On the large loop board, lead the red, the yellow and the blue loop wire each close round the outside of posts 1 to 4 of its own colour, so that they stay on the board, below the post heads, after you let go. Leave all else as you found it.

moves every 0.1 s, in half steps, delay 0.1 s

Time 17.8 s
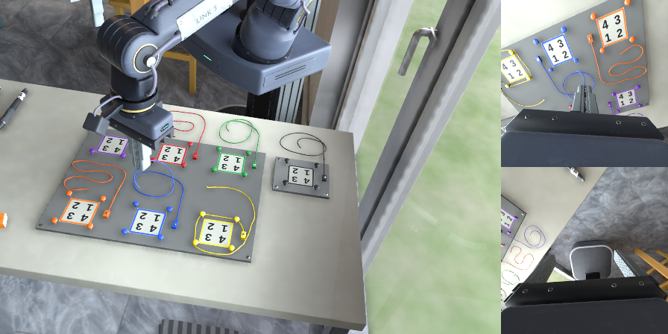C546 R425618471500600500438500578110e440545546 L467640385500600500418500557001e519563440

L499416492500562498500
L499418490500562500500
L497424490500562500500
L499428490500562500500
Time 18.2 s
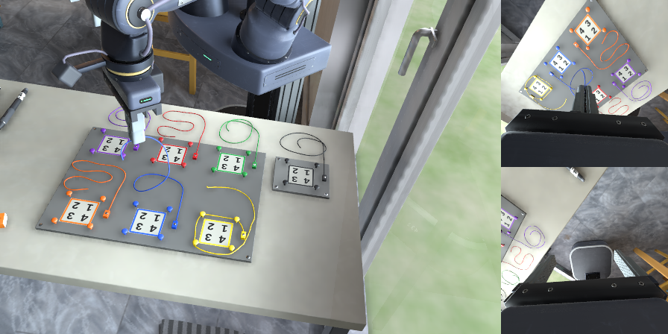C546 R424618471500600500438500578110e440545546 L466623383500600500451500587001e519562441

L499446490500562498500
L497464486500564500500
L495486467498580500500
L495506447494594499500
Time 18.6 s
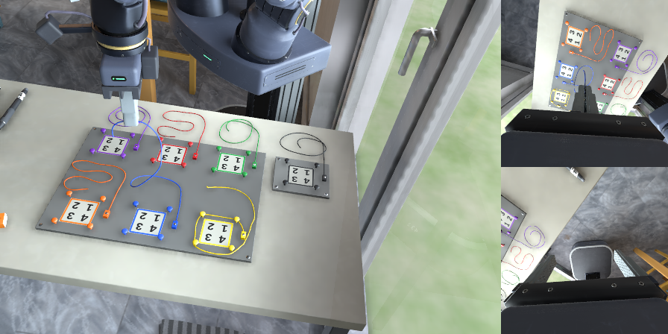C546 R425618471500600500438500578110e440545546 L466613379500600500497500600001e515564440

L496526431488602501500
L497540423480606502500
L497554421474604502500
L497564419470604497500
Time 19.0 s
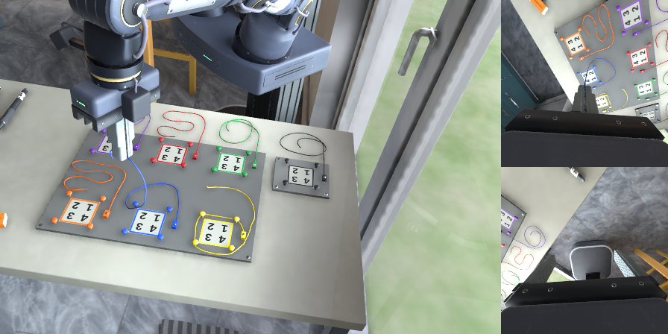C546 R424618471500600500438500578110e440545546 L465619364496600491566509575001e508576435

L499570422469600493500
L501572428469592489500
L506574434473582487500
L515572443477568488500
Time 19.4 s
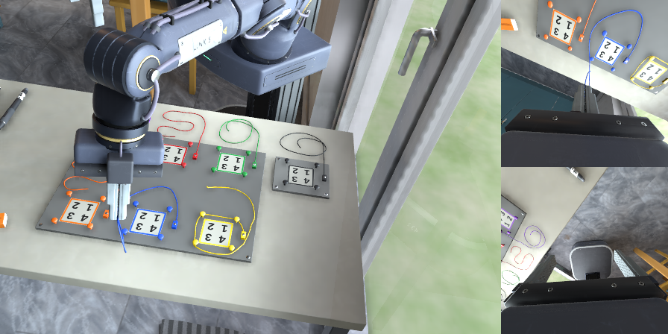C546 R425618471500600500438500578110e440545547 L465634348490597476598513512001e509584430

L530564461485546489500
L542554480495526489500
L550546501507512491500
L552538521515504491500
